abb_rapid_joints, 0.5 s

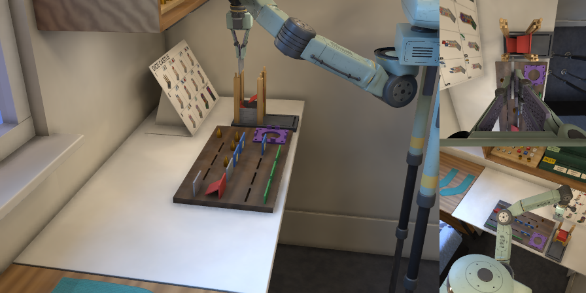R joints -28 117 77 78 63 105 33, 733 -162 301, -1 -6 -100, -100 1 1, 4. Torso joints 619. Base. Camera 410 1566 770, 21 -88 -43, -98 -22 -3
MoveAbsJ [-27.9,116.8,76.8,77.8,63.1,104.6,33.3], vmax, fine, tool0;
g_MoveTo 3.9;
Set_torso [618.8];
Set_base [0.0,0.0,0.0];

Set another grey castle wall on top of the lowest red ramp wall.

MoveAbsJ [-14.8,116.2,81.8,67.0,65.9,103.7,32.3], vmax, fine, tool0;
g_MoveTo 0.0;
Set_base [-0.1,0.1,0.0];
